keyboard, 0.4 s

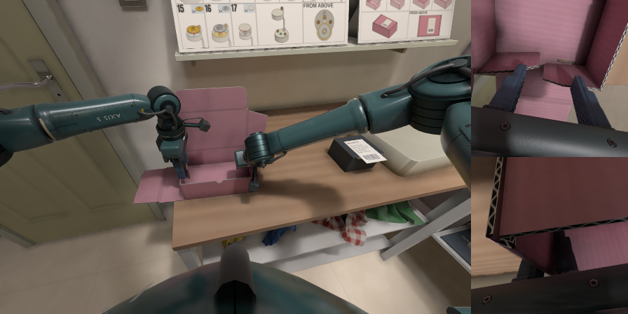R 53 430 435, -1 81 59, -99 8 -12, 13. L -162 388 374, 1 100 -2, 7 -2 -100, 55. Base. Head 0 43. Camera 468, 0 68 73, 100 0 0

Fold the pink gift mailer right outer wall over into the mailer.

R> f17 l1 x1
